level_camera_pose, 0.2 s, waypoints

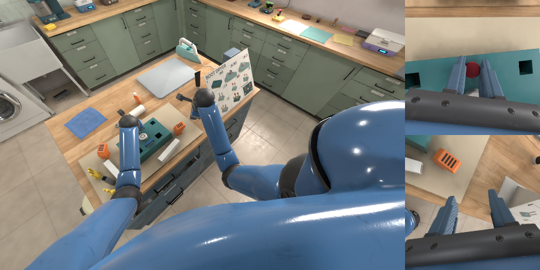R -44 604 513, -23 87 44, 15 -42 90, 52. L -382 736 492, -27 87 42, 85 0 53, 25. Base. Camera 1710, 0 85 53, 100 0 0
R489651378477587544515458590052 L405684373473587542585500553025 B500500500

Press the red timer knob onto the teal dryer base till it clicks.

R489651379477587544515459590052 L405684373474587541585500553043
